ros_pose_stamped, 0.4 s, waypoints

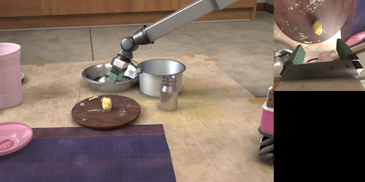R 404 -961 189, 31 -27 -91, 91 36 20, 94. Camera 1528 -9 776, -74 -54 -41, -59 81 -1
pose: {position: {x: 0.4044, y: -0.9613, z: 0.1886}, orientation: {x: 0.567, y: 0.796, z: -0.023, w: 0.208}}
gripper: {position: 0.0940}

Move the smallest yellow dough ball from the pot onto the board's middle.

finished: true
